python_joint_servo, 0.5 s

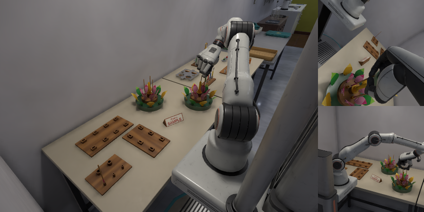R joints 62 48 58 -29 142 147, 402 -453 208, 17 12 -98, -5 99 11, 0, tips 25 53 155, 26 75 157, 9 63 94, -14 59 84, -31 58 76. Torso joints 551. Base. Camera -41 508 698, 53 -62 -57, -76 -65 -1
arm.servo_j([1.085, 0.839, 1.012, -0.510, 2.485, 2.569])
arm.gripper.move(0.000)
arm.move_thumb(0.025, 0.053, 0.155)
arm.move_index(0.026, 0.075, 0.157)
arm.move_middle(0.009, 0.063, 0.094)
arm.move_ring(-0.014, 0.059, 0.084)
arm.move_little(-0.031, 0.058, 0.076)
torso.move(0.551)
base.move(0.000, 0.000, 0.000)

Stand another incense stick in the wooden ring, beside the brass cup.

arm.servo_j([1.086, 0.839, 1.026, -0.494, 2.461, 2.580])
arm.move_thumb(0.025, 0.057, 0.154)
arm.move_index(0.027, 0.072, 0.156)
arm.move_ring(-0.015, 0.059, 0.084)
arm.move_little(-0.030, 0.058, 0.076)
